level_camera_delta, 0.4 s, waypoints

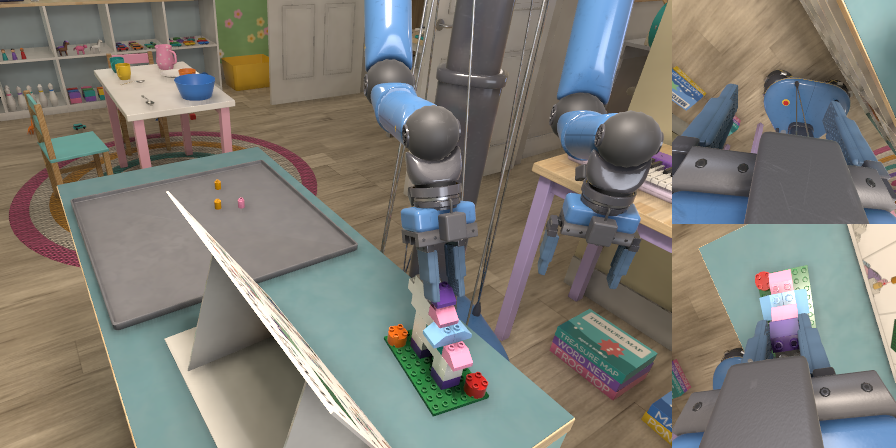R 175 446 546, 15 91 -40, -93 0 -36, 30. L 404 458 618, 0 100 0, -96 0 29, 94. Base. Camera 1394, 2 53 85, 100 -4 0

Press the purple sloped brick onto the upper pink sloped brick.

R496505501500500500470 L499501499500500500500 B500500500
